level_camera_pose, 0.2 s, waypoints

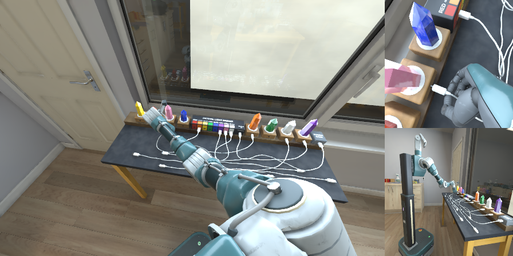R -166 649 567, -38 78 50, 85 51 -15, 0, tips 17 36 107, 18 57 108, 7 43 74, -10 40 66, -22 39 59. Base. Head -35 48. Camera 695, 0 75 67, 100 0 0
R459662392462578550585551485000t500500500i500500500m500500500r500500500l500500500 B500500500 E500500

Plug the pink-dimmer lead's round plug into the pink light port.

R459662392462578550585551485001t501502498i500496498r500501499
